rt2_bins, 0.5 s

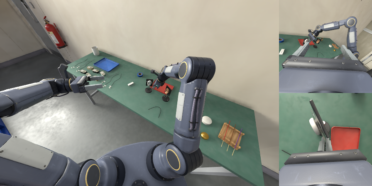R 588 -257 69, 30 22 -93, 78 -61 11, 2. L 441 111 338, 5 -100 -7, -93 -7 35, 110. Camera 49 -15 675, 63 -13 -77, -20 -98 0

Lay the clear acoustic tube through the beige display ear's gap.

0 125 128 177 128 128 128 254 128 128 128 128 128 128 0
